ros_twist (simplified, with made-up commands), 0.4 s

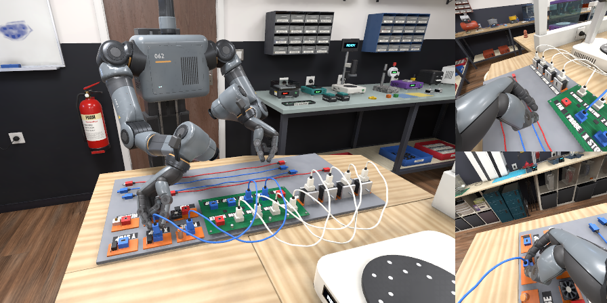R 639 -256 50, 70 -20 -69, -53 -79 -31, 0, tips 15 34 123, 24 57 124, 6 45 63, -14 43 56. L 545 126 88, 39 -26 -88, -37 -92 10, 0, tips 17 -37 123, 24 -55 125, 6 -44 75, -13 -40 67. Base. Camera 1139 -344 444, -80 44 -41, 49 87 -1

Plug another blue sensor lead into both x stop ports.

right_twist: {linear: {x: 0.001, y: 0.002, z: 0.000}, angular: {x: -0.09, y: 0.00, z: -0.02}}
right_gripper: {position: 0.000}
right_thumb: {thumb_x: 0.002, thumb_y: 0.017, thumb_z: -0.008}
right_index: {index_x: -0.003, index_y: -0.016, index_z: -0.008}
right_middle: {middle_x: 0.000, middle_y: 0.000, middle_z: 0.000}
right_ring: {ring_x: 0.000, ring_y: 0.000, ring_z: 0.000}
left_twist: {linear: {x: 0.000, y: 0.000, z: 0.000}, angular: {x: 0.00, y: 0.00, z: 0.00}}
left_gripper: {position: 0.000}
left_thumb: {thumb_x: 0.000, thumb_y: 0.000, thumb_z: 0.000}
left_index: {index_x: 0.000, index_y: 0.000, index_z: 0.000}
left_middle: {middle_x: 0.000, middle_y: 0.000, middle_z: 0.000}
left_ring: {ring_x: 0.000, ring_y: 0.000, ring_z: 0.000}
cmd_vel: {linear: {x: 0.000, y: 0.000}, angular: {z: 0.000}}
